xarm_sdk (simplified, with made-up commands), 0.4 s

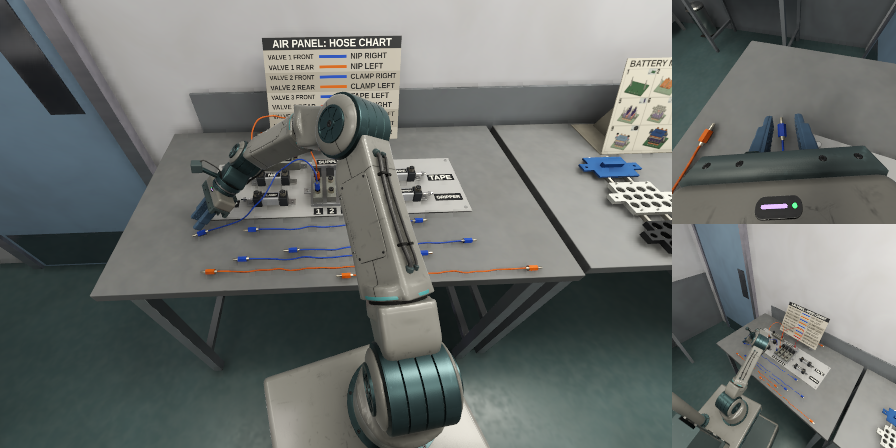R 601 327 51, -11 75 -65, 99 14 0, 30. Base. Camera -3 127 656, 61 -19 -77, -30 -96 0
arm.set_servo_cartesian([601.2, 326.8, 50.6, -179.7, -49.3, 97.9])
arm.set_gripper_position(234)
base.move(0.0, 0.0, 0.0)

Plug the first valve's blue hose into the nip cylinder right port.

arm.set_servo_cartesian([594.3, 325.8, 24.4, -179.7, -49.2, 98.9])
arm.set_gripper_position(180)
